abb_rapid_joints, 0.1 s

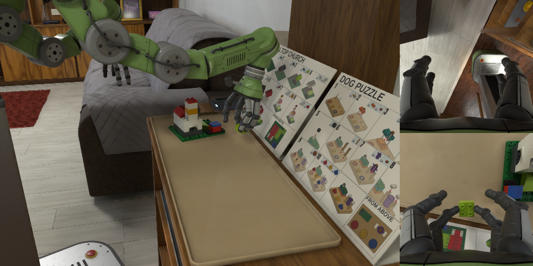R joints 6 29 25 47 105 165 16, 548 -249 82, -31 3 -95, 14 99 -1, 70, tips 19 -43 145, 18 43 146, -18 21 147, -18 -21 147. L joints 22 -36 77 73 64 -153 133, 392 320 123, 0 0 -100, 0 -100 0, 126, tips 18 74 147, 18 -74 147, -18 -74 147, -18 74 147. Torso joints 692. Base. Camera -147 -1058 523, 52 75 -41, 83 -56 0
T_ROB_R: MoveAbsJ [6.3,29.5,24.5,46.6,104.6,165.2,16.3], vmax, fine, tool0;
T_ROB_R: g_MoveTo 69.7;
T_ROB_R: Set_thumb [18.7,-43.1,145.3];
T_ROB_R: Set_index [18.4,42.6,145.5];
T_ROB_R: Set_middle [-18.4,21.3,147.0];
T_ROB_R: Set_ring [-18.4,-21.4,147.0];
T_ROB_L: MoveAbsJ [21.6,-35.5,77.1,73.2,64.3,-153.0,132.7], vmax, fine, tool0;
T_ROB_L: g_MoveTo 126.1;
T_ROB_L: Set_thumb [18.4,74.0,146.6];
T_ROB_L: Set_index [18.4,-74.1,146.5];
T_ROB_L: Set_middle [-18.4,-74.1,146.5];
T_ROB_L: Set_ring [-18.4,74.1,146.5];
Set_torso [691.9];
Set_base [0.0,0.0,0.0];

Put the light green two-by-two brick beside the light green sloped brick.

T_ROB_R: MoveAbsJ [0.3,31.4,22.3,46.5,107.3,165.1,23.8], vmax, fine, tool0;
T_ROB_R: Set_thumb [18.7,-42.6,146.0];
T_ROB_R: Set_index [18.4,42.9,145.5];
T_ROB_R: Set_middle [-18.4,7.4,142.9];
T_ROB_R: Set_ring [-18.4,-7.6,143.0];
T_ROB_L: MoveAbsJ [21.6,-35.5,77.1,73.1,64.3,-152.9,132.7], vmax, fine, tool0;
Set_base [-0.1,0.0,0.0];
